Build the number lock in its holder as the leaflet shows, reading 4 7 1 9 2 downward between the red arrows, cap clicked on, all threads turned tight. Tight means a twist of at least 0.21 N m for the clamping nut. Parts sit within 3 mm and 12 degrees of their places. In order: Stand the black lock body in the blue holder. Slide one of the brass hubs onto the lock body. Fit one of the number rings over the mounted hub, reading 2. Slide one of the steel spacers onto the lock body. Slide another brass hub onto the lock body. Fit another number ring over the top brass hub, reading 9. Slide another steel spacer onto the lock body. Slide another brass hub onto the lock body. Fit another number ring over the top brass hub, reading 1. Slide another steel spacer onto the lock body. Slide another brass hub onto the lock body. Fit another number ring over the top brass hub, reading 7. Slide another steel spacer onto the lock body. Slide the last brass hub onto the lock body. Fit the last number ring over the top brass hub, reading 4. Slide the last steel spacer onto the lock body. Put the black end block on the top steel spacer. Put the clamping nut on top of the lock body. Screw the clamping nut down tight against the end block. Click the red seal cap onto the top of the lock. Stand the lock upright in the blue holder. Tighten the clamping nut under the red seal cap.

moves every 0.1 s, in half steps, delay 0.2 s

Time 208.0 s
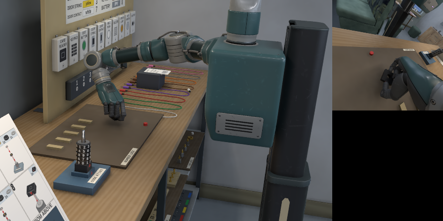C518 R466638643511599508554501416019t517523607i517569608m506544567r490540559l479540554e519568639

R494464442498540498500m500500497r500501498l500501498e526484511
R494464442498540500500
R496464442498540500500
R496464442498540500500m500501499r500501499
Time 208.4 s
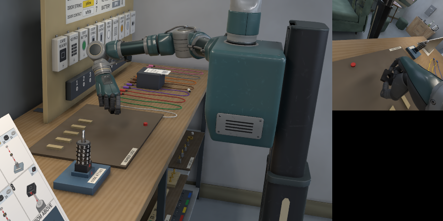C518 R465631633513599505533501406019t517523607i517569608m506544564r490541557l478541552e524565641

R496466442496540500500
R494466442498540500500
R494468442498540500500r499501499
R496470440498538500500
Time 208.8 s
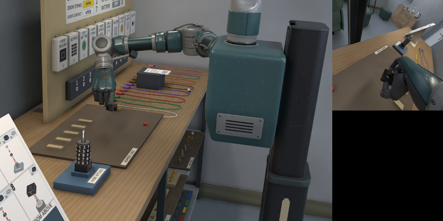C518 R464624622514599501505500400019t517523607i517569608m506545563r490542556l478542551e531563643

R496472442498538500500
R496474440498540500500e526488507
R496476440498540500500
R496476438498538500500
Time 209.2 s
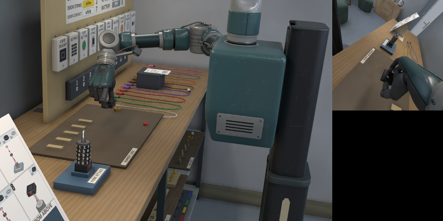C518 R462618610514599498478501403019t517523607i517569608m506545563r490542556l478542551e537562645

R494478438498538500500
R494480438498540500500
R496482438498540500500
R496484436498538500500
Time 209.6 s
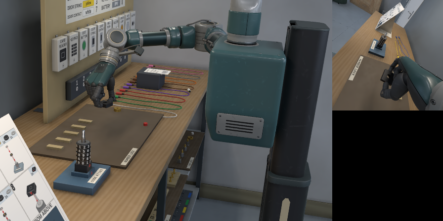C518 R460614597512599494451501413019t517523607i517569608m506545563r490542556l478542551e541560646

R494486434498538500500
R494488434498538500500
R496488434498538498500
R496486434498540498500e480484497
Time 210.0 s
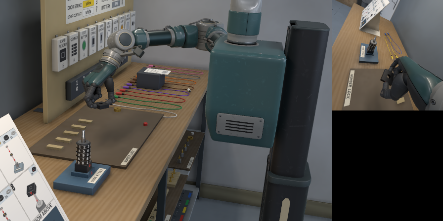C518 R459611584510599491429500430019t517523607i517569608m506545563r490542556l478542551e541559646

R496488434498540500500
R496488434498538500500
R498490434500538498500
R496490434500540498500
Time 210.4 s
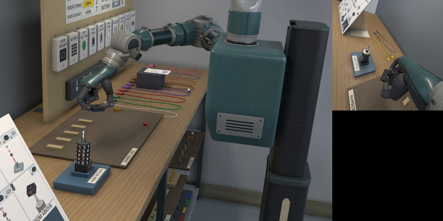C518 R457609571506599488412500453019t517523607i517569608m506545563r490542556l478542551e536556645

R496492434500540498500
R496492434500540498500
R496494434500538498500e419484463
R494498434500538498500
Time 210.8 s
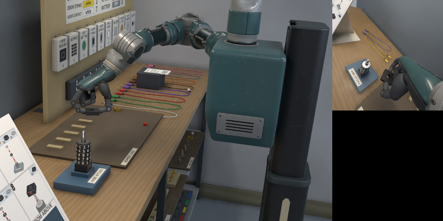C518 R455607558503599487402500479019t517523607i517569608m506545563r490542556l478542551e524554641

R496504434500540498500
R496506436500540498500
R498508444500534500500
R497510456500526500500
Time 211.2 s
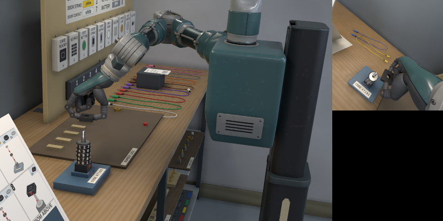C518 R454607544499599486400501507019t517523607i517569608m506545563r490542556l478542551e505552631

R501506474502516500500
hold
hold
hold
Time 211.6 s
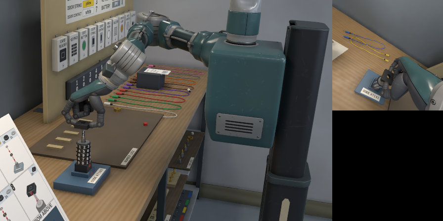C518 R453608537497599487403500524019t517523607i517569608m506545563r490542556l478542551e492552620

R500514498500498500500
R500528498e502512504
R502534498e500518502
R502528498e500516502
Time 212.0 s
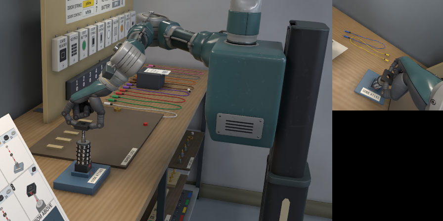C518 R453611537497599487403500523019t517523607i517569608m506545563r490542556l478542551e492554620

R502522498e500512500
R502518498
hold
hold
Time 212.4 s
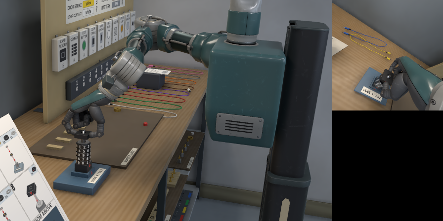C518 R453616537497599487403500523019t517523607i517569608m506545563r490542556l478542551e492556620

hold
hold
R502500498500490500500
R502504498500480500500
R502506498500474500500
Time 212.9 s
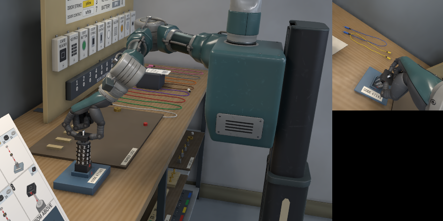C518 R453617537497599487403500522019t517523607i517569608m506545563r490542556l478542551e492556620

R500504498500474500500
R500506498500478502500
R500506498500486502500
hold
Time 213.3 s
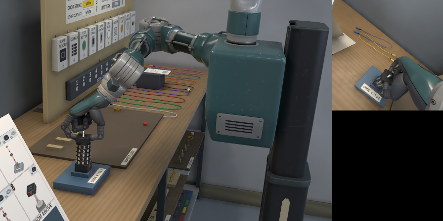C518 R453618537500599487400501505019t517523607i517569608m506545563r490543556l478542551e495557623

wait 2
R502502498t500503499i501495499
R502500498t501500500i500499500
Rt500499500i500501500
Rt500498500i500502500
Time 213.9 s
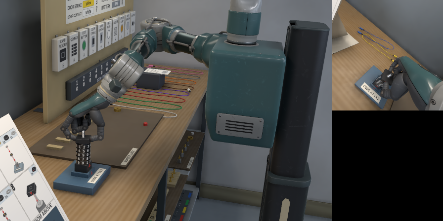C518 R453619537500599486400500501019t517523607i517569608m506545563r490542556l478542551e496558624

Rt499497500i500502500
Rt499497500i500503500
Rm500500501r500500501
Rm500499505r500497503l500498504
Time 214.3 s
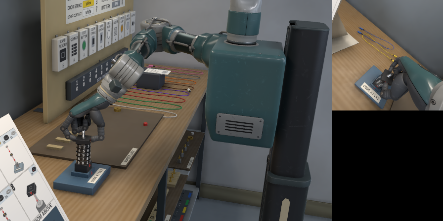C518 R453619537500599486400500501023t517520607i517572608m506545563r490543556l478542551e496558624

Rt500500499i500501499m500498507r500498506l500499503
Rm500499507r500499504l501498504
R502488496500498500500t500501500m500500506r500500503l501498503
R502472496r500500502l501499503
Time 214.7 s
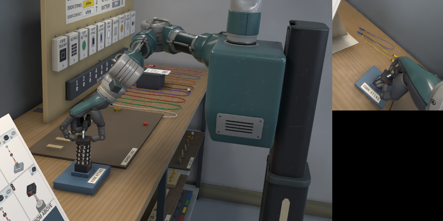C518 R453619537500599486400500501025t516519607i517574608m506543567r490540559l478540554e496558624

R502452506500498500500m500500503r500500502e516466513
R503438522500494500500r500500502l501500502e535460527
R504448550502492500500r500500502l500500502e561470546
R507478580502492500500r500500502e588494563
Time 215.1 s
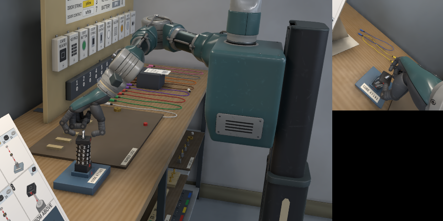C518 R453614538500599486400500499024t516519607i517574607m506543573r490540563l479539557e497554625

R509502600502492500500r500500502e608510569
R511512606502492502500e614516560
R509514604502492502500
R509512604504492502500
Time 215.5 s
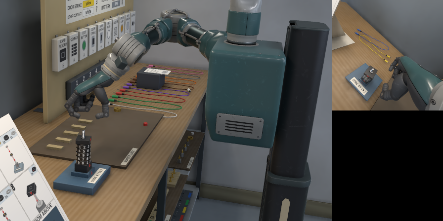C518 R454608553501599488400500494024t516519607i517574607m506543574r490540565l478539559e514551636

R509512604504492502500
R509512606504492502500
R509512606504492502500
R507512606504492502500
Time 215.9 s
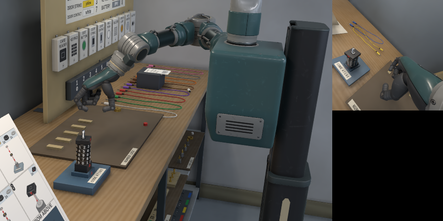C518 R456611576501599490401500487024t516519607i517574607m506543574r490540566l478539559e536555645

R507512606504492502500
R509512606504492502500
R509516604504492502500
R509518604504492500500
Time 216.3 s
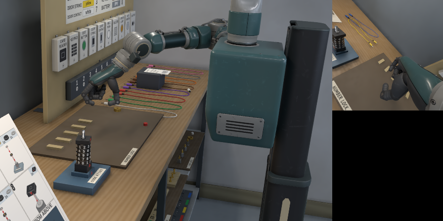C518 R458614599501600492402500481024t516519607i517574607m506543574r490540566l478539559e553559647

R509520602506492500500
R509522602506492502500
R509524600506492502500
R509528598504492502500
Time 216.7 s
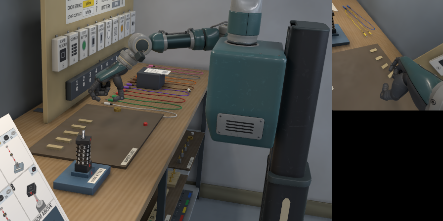C518 R460618621502600494403501475024t516519607i517574607m506543574r490540566l478539559e562560646

R507530596504492502500
R507532596504492502500
R507532594506492500500
R509534592506492500500e472500505
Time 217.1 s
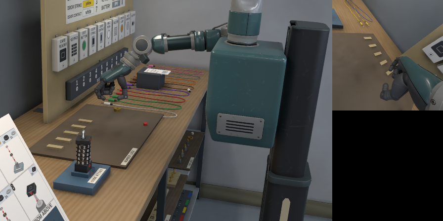C518 R462624641501600495405500469024t516519607i517574607m506543574r490540566l478539559e563561646

R509536590506492500500e464500505
R507536590506492502500e456504503
R507538590504492502500e446508500
R509536588504494500500
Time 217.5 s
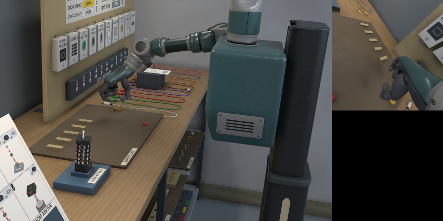C518 R463631661501600498407500463024t516519607i517574607m506543574r490540566l478539559e558561647

R508528574504494500500
R506520552504494502500
R505512530
hold
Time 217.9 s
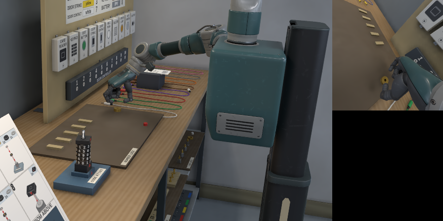C518 R465639679501600499409500458024t516519607i517574607m506543574r490540566l478539559e547563646

R502498500
hold
hold
hold
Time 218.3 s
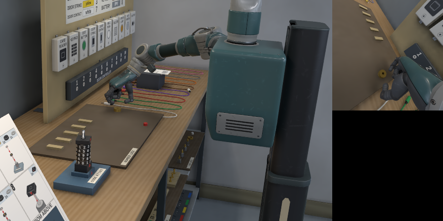C518 R465641683500600499410500457024t516519607i517574607m506543574r490540566l478539559e543565646

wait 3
R500504488
R497512480
R495520478502500498500
R495522480
R496520486
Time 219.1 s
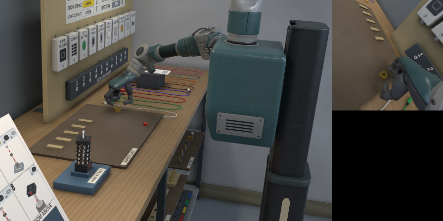C518 R464643681500600500410500457024t516519607i517574607m506543574r490540566l478539559e544566646

R500514492
R502506496
hold
R500498496
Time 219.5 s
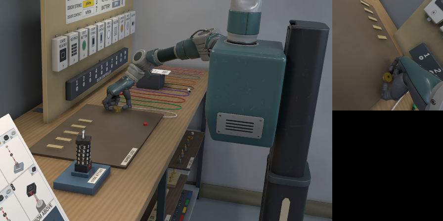C518 R464647679501600500410501457024t516519607i517574607m506543574r490540566l478539559e543566646

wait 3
Rt500504499i500495500
hold
Rt500503500i500495500
Rt501503500i501495500
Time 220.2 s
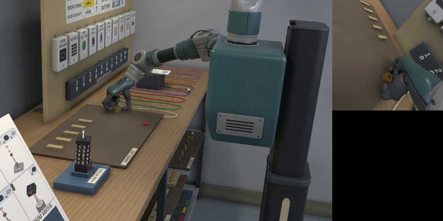C518 R464647679501600500410501457023t516520607i517573607m506543574r490540566l478539559e543567646

Ri501495500
Rt501503500i501495500
Rt500503500i500495500
Rt499500500i500499500
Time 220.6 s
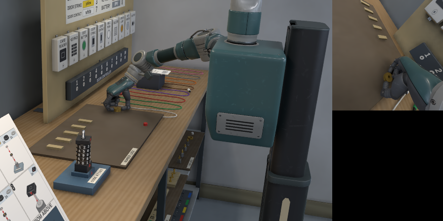C518 R463647679501600500410501457015t517525606i518566607m506543574r490540566l478539559e543567646

Rt500503499i501497498m500500498r500500498l501501498
Rt500506497i501494496m500500497r500500497
R502490498t501507498m500500497r500500497l501501497
R502478496t501507497i501491497m500500497r500500497
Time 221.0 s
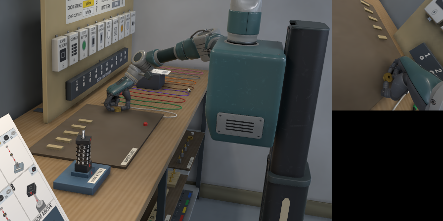C518 R464647679501600500410501457013t517526606i518565607m506543573r490540565l479539558e543567646

R500460486m500500497r500500497l500500498
R499444468500498502500t500507497m500500497r500500497l500500498
R498436442498494502500m500500497r500500497l500500498
R497440414498490500500
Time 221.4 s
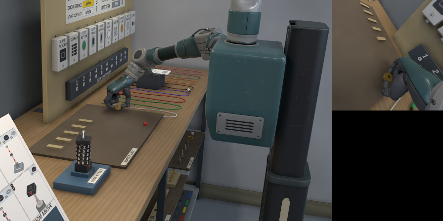C518 R463643679501600501410501457012t518527607i517565608m506543570r490540562l479540556e545565646

R495446396500488500500m500500497r500501497l500501498
R495450392500488500500
R495452392498488500500
R495454392498488500500m500501498r500501499l500501498
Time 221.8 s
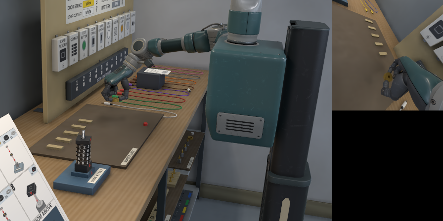C518 R462631664500600501412500452012t518527607i517565608m506543566r490540559l478540553e555561647

R495456392498488500500
R494458390498488500500
R494462388498488498500m500501499r500501499
R496466388500488500500
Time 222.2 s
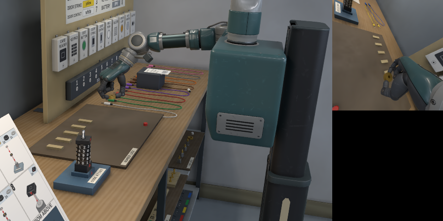C518 R461622642500600501417500445012t518527607i517565608m506544563r490541557l478542551e559560646

R496470386500488500500
R496474386498488500500
R494478386498488500500
R494482386498490500500
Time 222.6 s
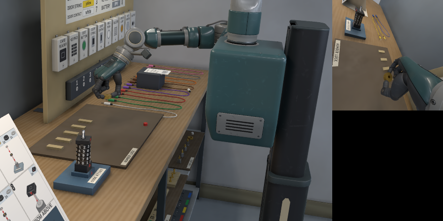C518 R459615619500600501421501438013t518527607i517565608m506545563r490542556l478542551e557560647

R496484384500490498500
R496486384500488498500
R494486384500488500500
R494486384498488500500
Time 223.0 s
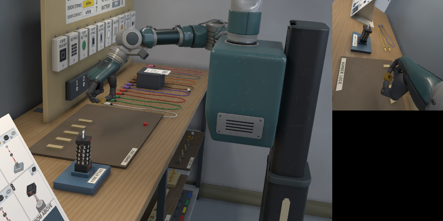C518 R457611596500600501426501433013t518527607i517565608m506545563r490542556l478542551e548559646

R496486384498488500500
R496486386500488500500e421444475
R496488388500488500500e417426467
R496488390500490500500e417444461
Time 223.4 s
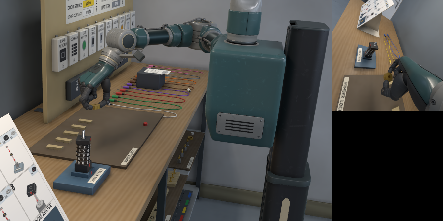C518 R455608570501600500433500426013t518527607i517565608m506545563r490542556l478542551e528555643

R497498396500490500500
R497504406500490500500
R498508422498492500500
R498510440498494500500
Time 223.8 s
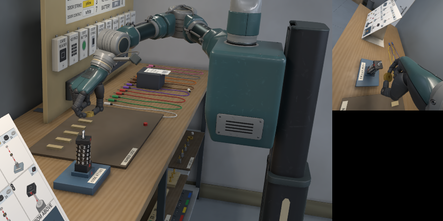C518 R454607548500600501439501421013t518527607i517565608m506545563r490542556l478542551e511547634

R499508462
hold
R502500494
hold
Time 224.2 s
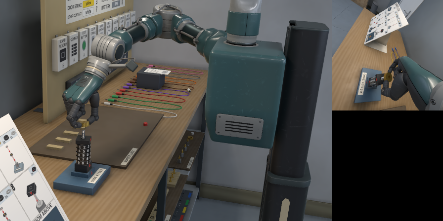C518 R453609537501600500442500419013t518527607i517565608m506545563r490542556l478542551e504547629

hold
R502508498
R502518498
R502524498
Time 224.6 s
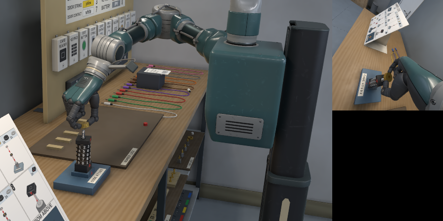C518 R453609537500600500442500419013t518527607i517565608m506545563r490542556l478542551e504548629

R502522498
R502522498
R502516496t499504497i501494497r499501500e496502496
R502508496t499502498i501496499
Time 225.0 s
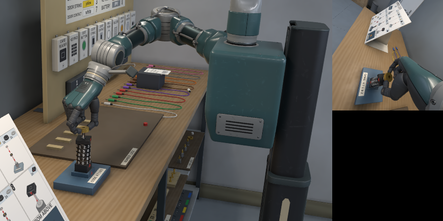C518 R453613537500600500442500419013t517527607i517565608m506545563r490542556l478542551e503550629

R502502498m500500501r500500501l501500501
Ri501495498m500499502
Rl501499501
hold
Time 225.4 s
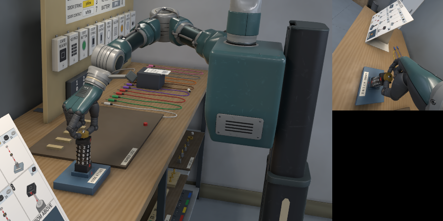C518 R453615537500600500442500419013t517527607i518565608m506545563r490543556l478542551e503550629

hold
Rt500503498i501494498
R500500498
Rm500501499l500501500
hold
Rr500501499
Rm500500499l500500499
R502500498502504500500t500508496i501490495m500500501l500499500
R502500498502510500500t501513494i502485492r500499501
R504502498500530500500t501516493i503482491m500500501r500499500e502518504
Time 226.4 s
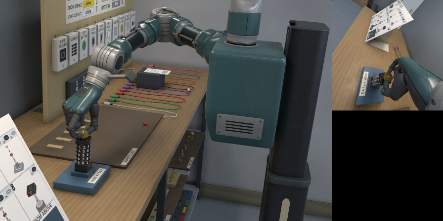C518 R453615537500600500442500419013t517527607i518565608m506545563r490543557l478542551e503550629

R504502498500558498500t501514494i503484492m500500499r500500499l500501500e494550500
R502504500500580498500t502511495i503486494m500500498l500501499
R502506500502594498500t503514493i503484492
R502506498502600498500t503516492i503482491
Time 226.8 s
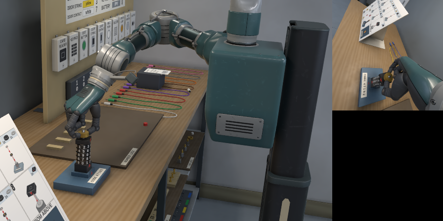C518 R453615537500600500425501434013t515527607i517565608m506545564r490542557l478541551e502554629

R502506498502604496500t503519491i504480489
R502506500502606496500t503521489i505478487e428502424
R502508502502606498500t503523488i505476486
R502508500502596498500
